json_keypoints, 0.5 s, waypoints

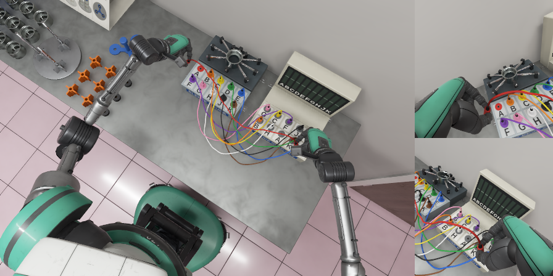R 572 -208 1025, -11 21 -97, 97 22 -6, 2, tips 15 35 124, 16 59 126, 6 45 63, -10 43 57, -22 42 52. L 626 250 1025, 4 -22 -97, -100 -8 -3, 2, tips 15 -34 124, 16 -58 126, 6 -45 64, -10 -43 56, -22 -41 52. Base. Camera 275 -58 1877, 18 12 -98, 54 -84 0
{"right": {"points": [585.5, -232.5, 1141.2, 561.7, -210.1, 1025.3, 582.8, -205.4, 1023.9], "thumb": [15.0, 35.4, 124.4], "index": [15.6, 58.9, 126.1], "middle": [6.3, 45.1, 63.5], "ring": [-9.9, 42.5, 56.7], "little": [-21.7, 42.1, 51.5]}, "left": {"points": [620.3, 276.4, 1142.1, 614.6, 249.2, 1024.9, 636.6, 251.0, 1025.5], "thumb": [15.0, -34.5, 124.1], "index": [15.9, -58.1, 125.9], "middle": [6.4, -44.9, 63.5], "ring": [-10.1, -42.9, 56.5], "little": [-21.9, -41.4, 51.5]}, "base": [0.0, 0.0, 0.000]}

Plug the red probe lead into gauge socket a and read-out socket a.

{"right": {"points": [650.8, -239.1, 1037.7, 619.6, -176.4, 939.8, 638.8, -170.9, 939.2], "thumb": [16.9, 48.0, 120.4], "index": [17.6, 46.5, 122.1], "middle": [6.3, 45.1, 62.7], "ring": [-10.0, 42.6, 56.8], "little": [-21.4, 42.0, 51.2]}, "left": {"points": [676.8, 316.4, 1036.4, 676.7, 247.1, 937.9, 696.5, 249.6, 938.1], "thumb": [16.1, -46.5, 120.3], "index": [17.7, -46.6, 122.0], "middle": [6.3, -44.8, 63.3], "ring": [-10.1, -43.4, 55.7], "little": [-21.6, -41.5, 51.6]}, "base": [-0.1, 0.1, 0.000]}
